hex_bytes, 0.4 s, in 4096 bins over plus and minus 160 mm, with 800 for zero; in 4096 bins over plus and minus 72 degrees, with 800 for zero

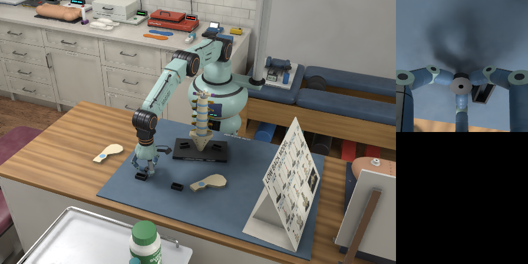R -177 1032 1193, 0 100 -1, -59 0 -81, 24, tips 0 -21 132, 17 9 132, -17 9 132. Base. Camera 1054, 2 57 82, 100 -3 0

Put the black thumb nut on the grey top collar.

90A75E4A88027FF5DAF00800800800800800800800800800800800800
